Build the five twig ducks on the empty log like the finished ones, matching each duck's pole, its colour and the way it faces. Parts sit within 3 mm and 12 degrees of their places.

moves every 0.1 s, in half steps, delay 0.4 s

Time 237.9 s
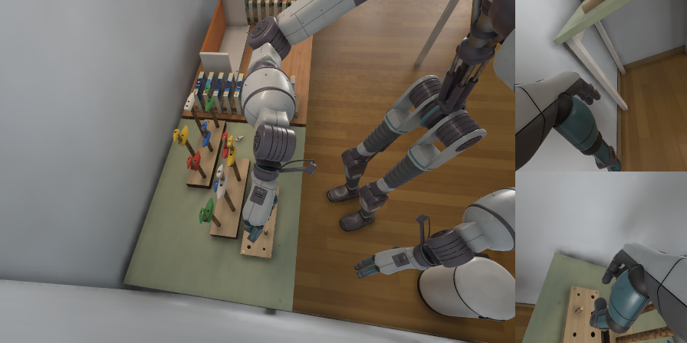C562 R486684303497600494454493412018t524531633i525585635m509554593e497641444 L585744283500600500596499528119t521514652i530370654m506370654e708656333

R498524502
R500508502
hold
hold
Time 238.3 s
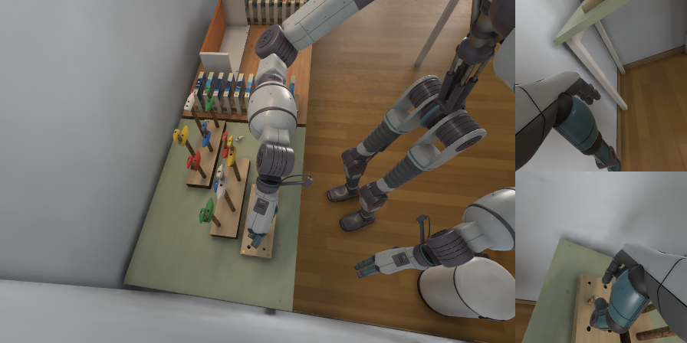C562 R486699303497600494454493412018t524531633i525585635m509554593e501647445 L584744283500600500596500528119t521514652i530370654m506370654e708656333

hold
R498510500t500503500i500496500
R498522498t500505500i501495500
R500532498i501495500
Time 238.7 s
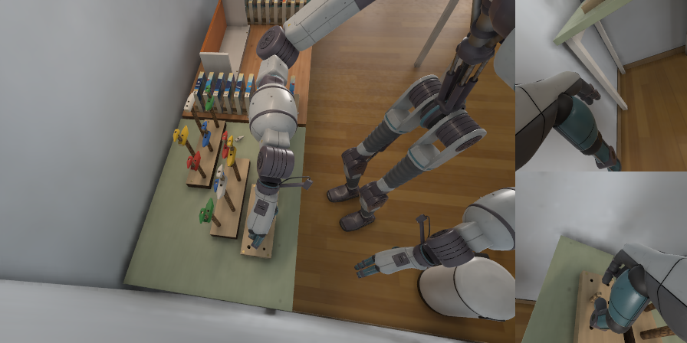C562 R486701303497600494454493412018t524531633i525585635m509554593e502647445 L585744283500600500596500528119t521514652i530370654m506370654e708656333

R500530500i501495500
R500524500i500495500
R500516500t500501500i500495500
Rt500502500i500495500
Rt500503500i501495500
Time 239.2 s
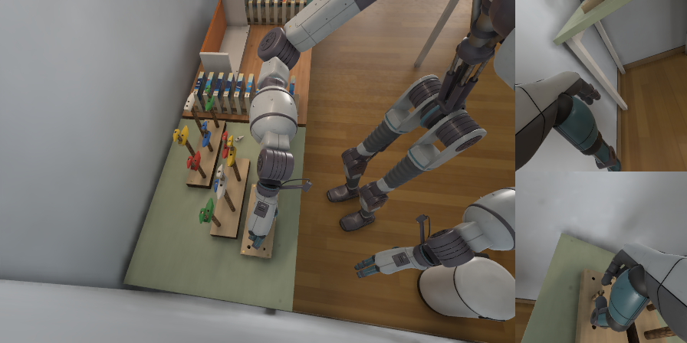C562 R486704303497600494454493412012t524535634i526581635m509554593e503648445 L585744283500600500596499528119t521514652i530370654m506370654e708656333

Rt500503500i501495500
Rt500504500i501495500
Rt500504500i500495500
Rt500501500i500498500
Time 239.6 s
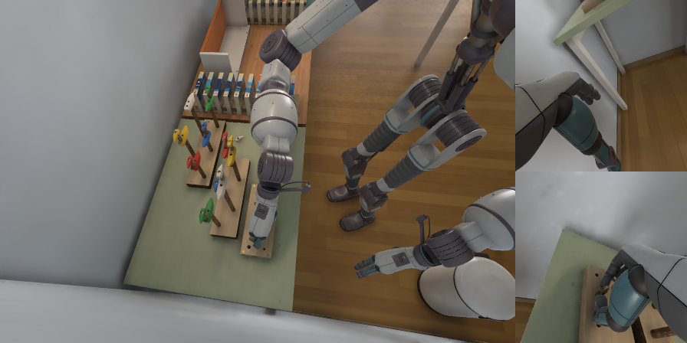C562 R486708303497600494454493412007t524537634i527575635m509554593e504650445 L585744283500600500596500528119t521514652i530370654m506370654e708656333

Rt500501499i500499499m500500499
Rt501503497i501497497m500500496
R500500500500500498500t501505497i501495497
R500500500m500500496
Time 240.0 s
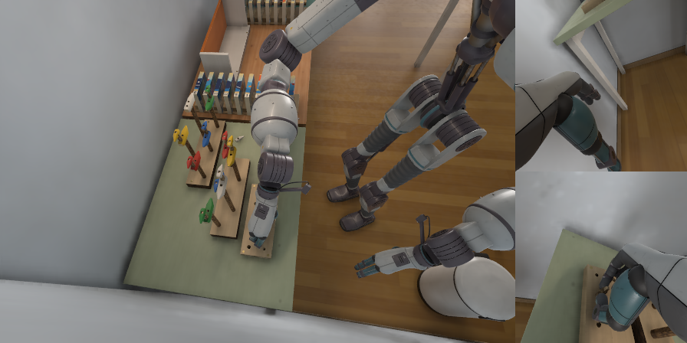C562 R486708303497600494454493412001t524541634i527570636m509554593e504650445 L585744283500600500596500528119t521514652i530370654m506370654e708656333

Rt500506498i501495498m500500496
Rm500500496
Rm500500496
Rm500500496
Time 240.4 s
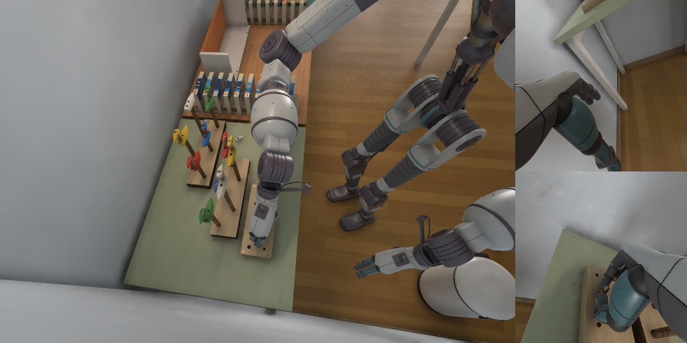C562 R486708303497600494454493412000t524541633i528569635m509554590e504650445 L585744283500600500596500528119t521514652i530370654m506370654e708656333

R500494500
R500484500m500500496
R500462500
R500438500e479476502
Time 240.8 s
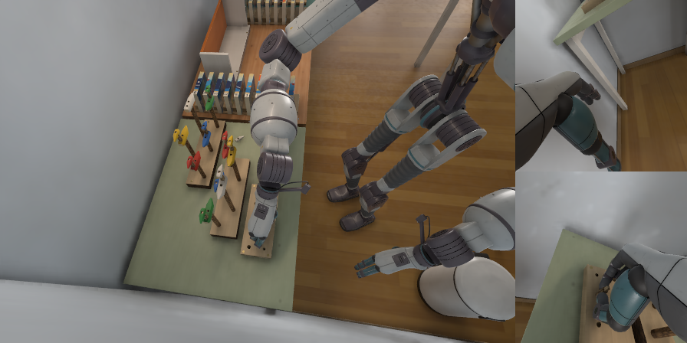C562 R486708303498600494454494412000t524542633i528569635m509554585e504650445 L585744283500600500596500528119t521514652i530370654m506370654e708656333

R500412500m500501498e471466500
R498400500e468460497
R500396500e468460495
R497394504e468456495
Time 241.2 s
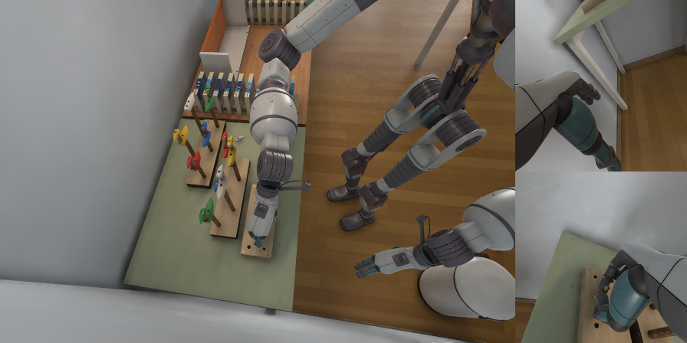C562 R486704303498600494454494412000t524542633i528569635m509554581e503649445 L585744283500600500596500528119t521514652i530370654m506370654e708656333

R490394516e468454506
R479392532e469448522
R461396561e469442551
R441392586e470434575
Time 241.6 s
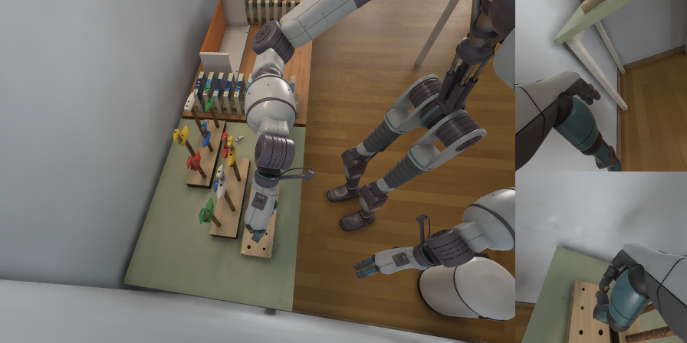C562 R486685303497600493454493412000t524542633i528569635m509555579e497641445 L585744283500600500596500528119t521514652i530370654m506370654e708656333

R429394606e477432593
R425396613e484430599
R425402615e491432600
R425416615e502438598
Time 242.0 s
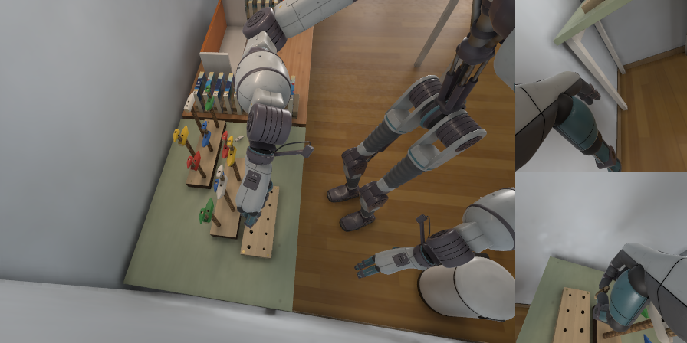C562 R482663309497600494454493412000t524542633i528569635m509555579e491631450 L585744283500600500596500528119t521514652i530370654m506370654e708656333

R423440613e513452597
R423464615e521462594
R423490615e528474592
R423502615e533480587
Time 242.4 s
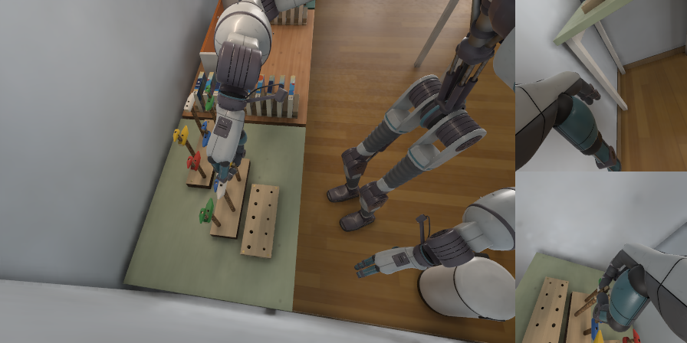C562 R465640335497600494454493412000t524542633i528569635m509555579e488614475 L585744283500600500596500528119t521514652i530370654m506370654e708656333

R423516613500502500500e539486580
R425528613e540490574
R426540611e541494566
R426548609t502505499e537498557
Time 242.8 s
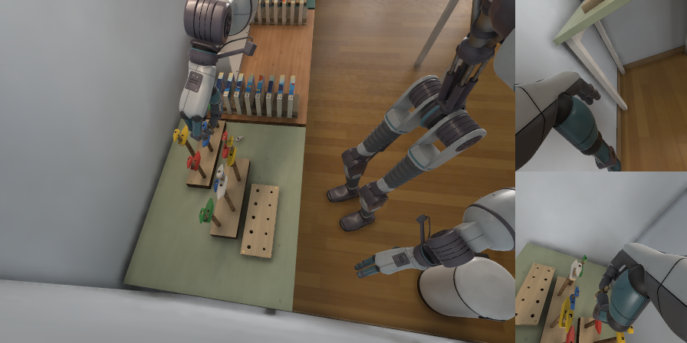C562 R452633355498600494454493412000t524542633i528569635m509555579e492609489 L585744283500600500596500528119t521514652i530370654m506370654e708656333

R435548597e531500545
R447542579e524502534
R467526550
R485512525
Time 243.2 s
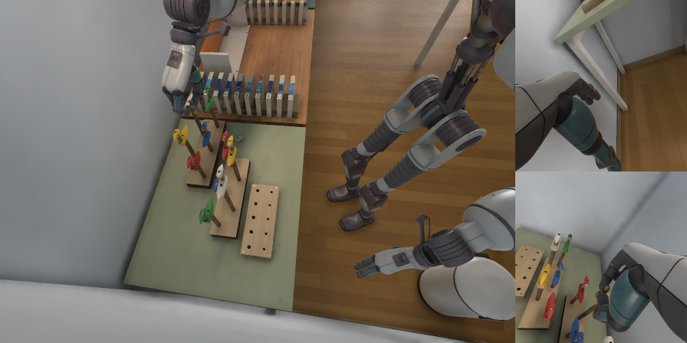C562 R436638379498600494453493412000t524542633i528569635m509555579e500607505 L585744283500600500596500528119t521514652i530370654m506370654e708656333

R496506507
hold
hold
hold
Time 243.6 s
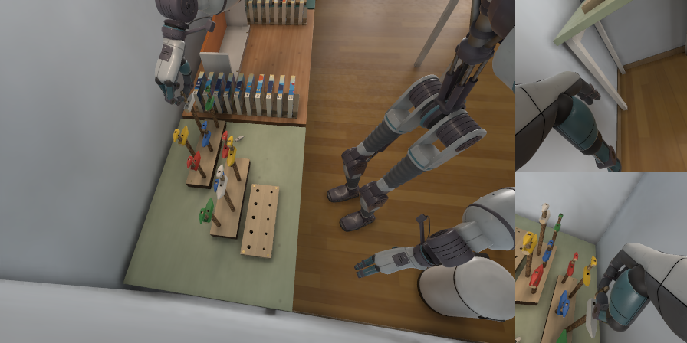C562 R425647396498600494453493412000t525542633i528569635m509555579e505607512 L584744283500600500596500528119t521514652i530370654m506370654e708656333

hold
R498504498502502502500
R498508498502504502500
R498512498502506502500
R498512500502506502500
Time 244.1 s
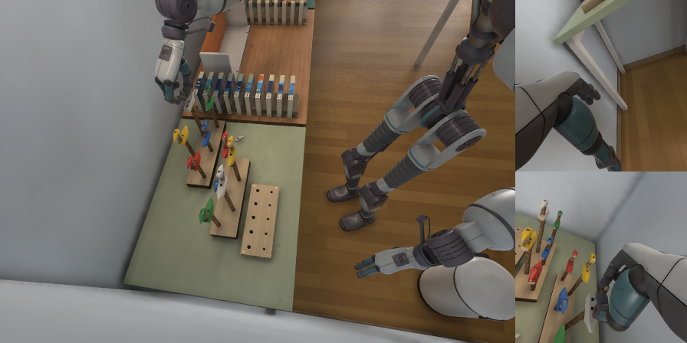C562 R425648397498600494453494412000t525542633i528569635m509555579e505607512 L585744283500600500596500528119t521514652i530370654m506370654e708656333

R498512500
R500512500
R500512500
R500512500
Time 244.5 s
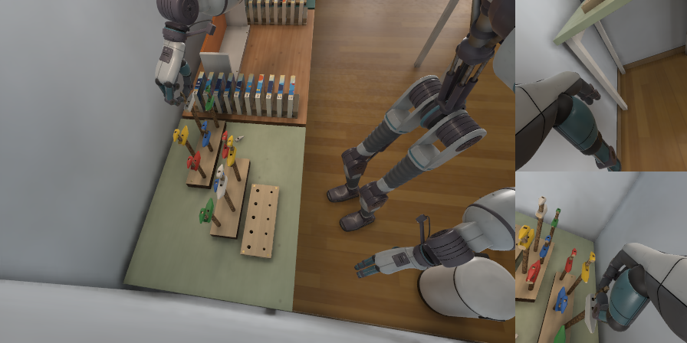C562 R425649396496600495451494413000t525542633i528569635m509555579e505607512 L585744283500600500596500528119t521514652i530370654m506370654e708656333

R500512500
R500512500
hold
hold
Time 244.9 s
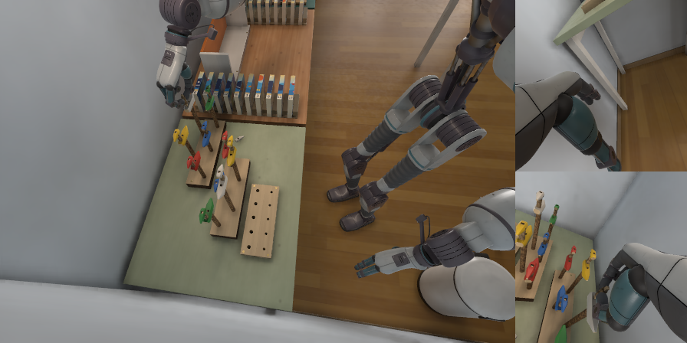C562 R424652396496600496450494414000t525542633i528569635m509555579e506609512 L585744283500600500596500528119t521514652i530370654m506370654e708656333

R500500500
hold
Rt501504498
Rt500502499i500498499
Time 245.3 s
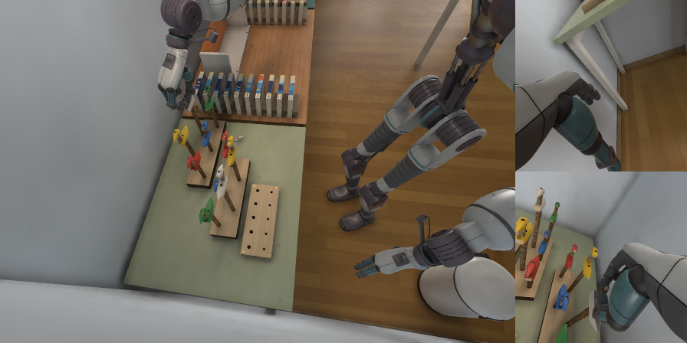C562 R424654396496600496450494414000t525542633i528569635m509555579e506609512 L585744283500600500596500528119t521514652i530370654m506370654e708656333

R500498500t500499500i500501500
hold
Rt500499500i500501500
Rt500499500i500501500
Rt500497500i500503500
R500490500t500493500i499509499m500499503
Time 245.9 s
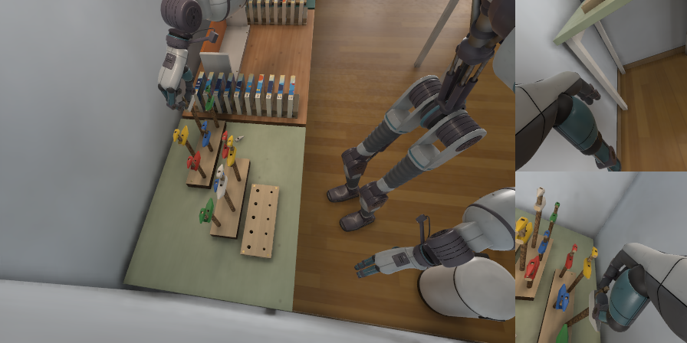C562 R424653396495600496450494414002t524541633i527570635m509555579e506609512 L585744283500600500596500528119t521514652i530370654m506370654e708656333

R502476500500502500500t500491500i498512500m500500507
R512466502502506500500t500491500i498512500m500500507
R527466506502510502500t500491499i498511500m500500508
R561480513505520505500t500491503i499510500m500500507
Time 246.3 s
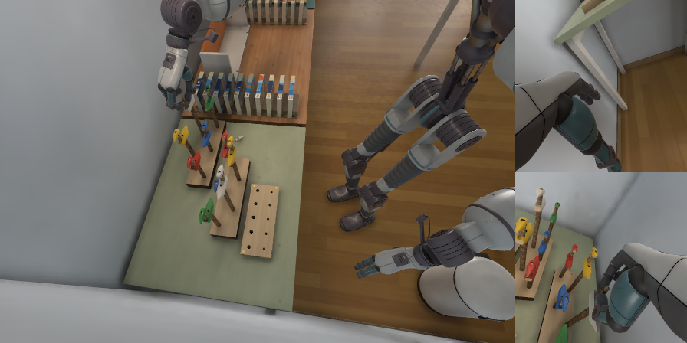C562 R424653396496600496450494414007t524537633i527574635m509555579e506609512 L585744283500600500596499528119t521514652i530370654m506370654e708656333

R596498518507530506500t500494502m500499506
R622526523509538506500t500498500
R628552525511542506500e546508542
R609580518509536506500
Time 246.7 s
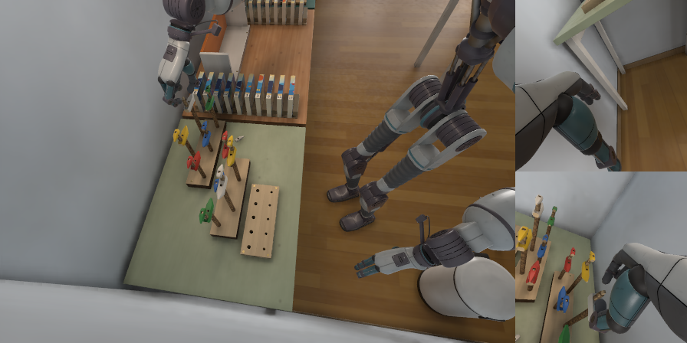C562 R430647397493600498443494418025t524526633i525589635m509555589e508606516 L584744283500600500596499528119t521514652i530370654m506370654e708656333

R579598512507528504500
R545614507506516501500
R520614504
R504614501e516538491
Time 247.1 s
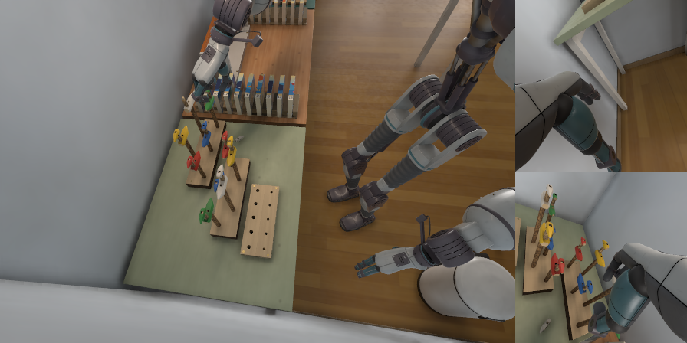C562 R452653402489599505425495434028t524524634i525592635m509554593e516607524 L585744283500600500596500528119t521514652i530370654m506370654e708656333

R500612500e513538488
R500612500500500500500e513542486
R502612500e515546487
R498598500e513540484
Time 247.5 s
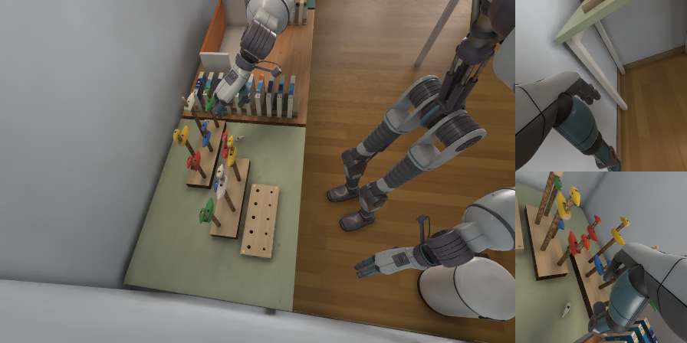C562 R461676404488599509419496442028t524524633i525592635m509554593e522616525 L584744283500600500596499528119t521514652i530370654m506370654e708656333

R500586500e513534486
R500556500
R502530500
R500510500
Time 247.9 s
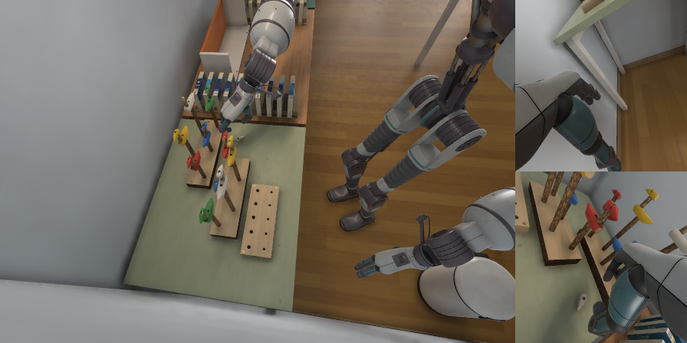C562 R461699403489599509419496442028t524524633i525592635m509554593e524624522 L585744283500600500596500528119t521514652i530370654m506370654e708656333

hold
hold
hold
R500510500
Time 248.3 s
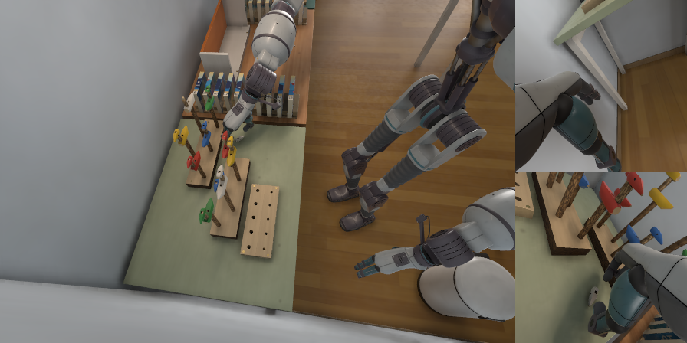C562 R461709403489599509419496442028t524524633i525592635m509554593e526629520 L584744283500600500596500528119t521514652i530370654m506370654e708656333

R500522500
R500532500
R500530500
R500524500
R500516500
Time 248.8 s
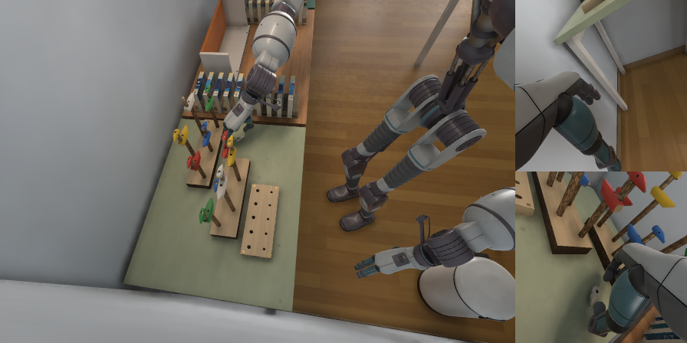C562 R461711403489599509419496442028t524524633i525592635m509554593e527630519 L585744283500600500596500528119t521514652i530370654m506370654e708656333

hold
hold
hold
Rt500503500i500496500
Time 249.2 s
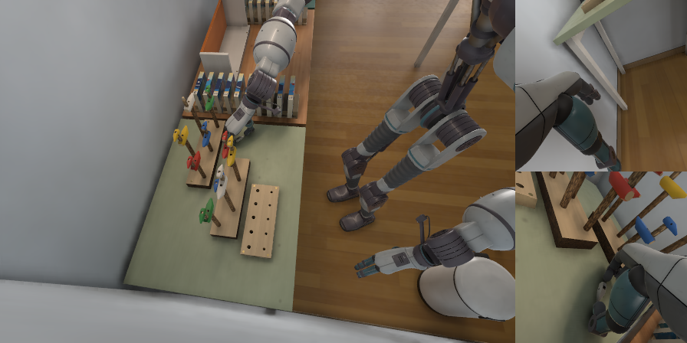C562 R461716403489599509419496442028t524524633i525592635m509554593e528632518 L585744283500600500596499528119t521514652i530370654m506370654e708656333

Rt500504500i500495500
Ri500495500
Rt500504500i501495500
Rt500503500i501495500
Rt500503500i501495500
Rt500499499i500499499
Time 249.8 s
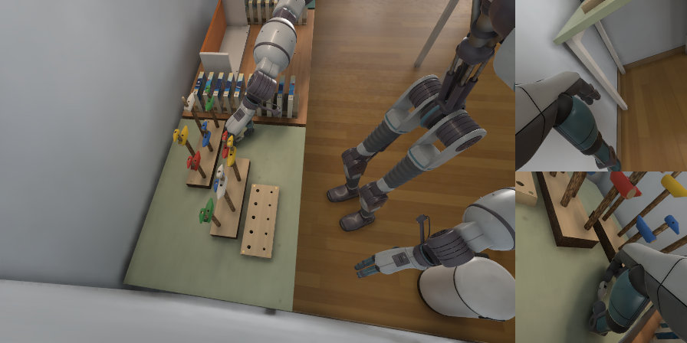C562 R461717404489599509419496442024t524527633i525588635m509554593e528633518 L585744283500600500596500528119t521514652i530370654m506370654e708656333

Rt500502499i500498499m500500498
Rt500504498i500496498m500499496
Rt500505499
Rt500506498i501494498m500500496
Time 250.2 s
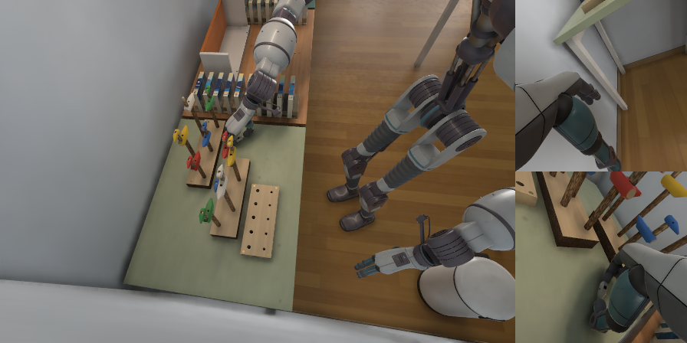C562 R461717403489599509419496442020t524529634i526585636m509554593e528633518 L585744283500600500596500528119t521514652i530370654m506370654e708656333

Rm500500496
Ri501494499m500500496
Rm500500496
hold
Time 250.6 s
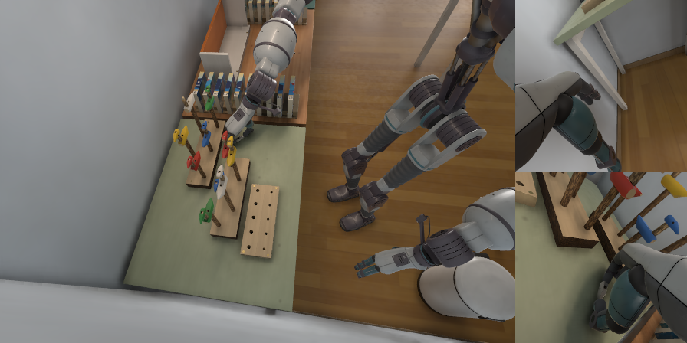C562 R461717404489599509419496442019t524529633i525584635m509553589e528633518 L585744283500600500596500528119t521514652i530370654m506370654e708656333

R500498500m500500496
R500492500
R500474500
R500450500m500501498
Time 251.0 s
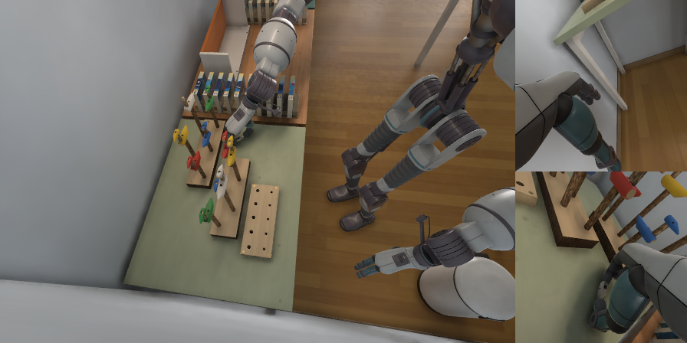C562 R461716404489599509419496442019t524530634i526584635m509554584e528633518 L585744283500600500596500528119t521514652i530370654m506370654e708656333

R500424498e487464516
R500408498e482456517
R500396500m500502499
R500394500500502498500
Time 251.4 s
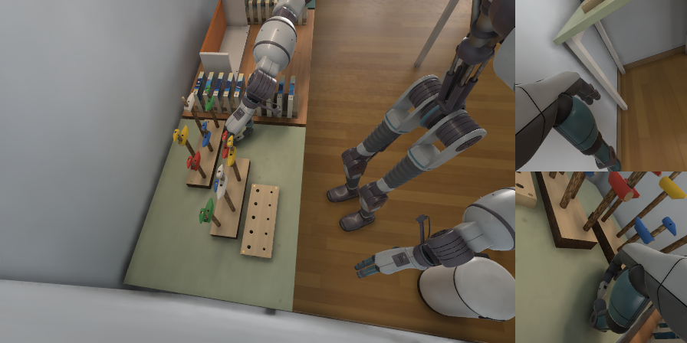C562 R461713404489599509419496442019t524530634i526584635m509553581e527631520 L584744283500600500596500528119t521514652i530370654m506370654e708656333

R492394498500514498500
R483394494500532498500
R471394490503552496500e451504451
R462394486503572496500e433516421
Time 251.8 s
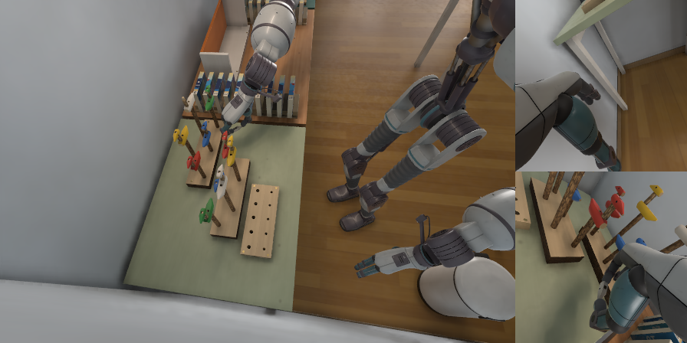C562 R461696403488599509419496442019t524530634i526584635m509555579e525624522 L585744283500600500596500528119t521514652i530370654m506370654e708656333

R454394484503584496500e420524395
R454396484503588495500e415524378
R460410488503576496500e428514387
R473438490502554498500e447498420
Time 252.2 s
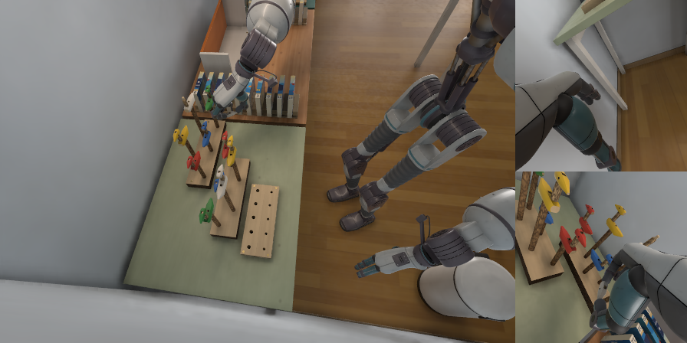C562 R458675403492599511409497460020t524530634i526584635m509556579e519621519 L585744283500600500596500528119t521514652i530370654m506370654e708656333

R483466494504536499500e459474453
R487474495502528498500e452432478
R484472497502526498500e447396491
R484476497502526498500e450388494
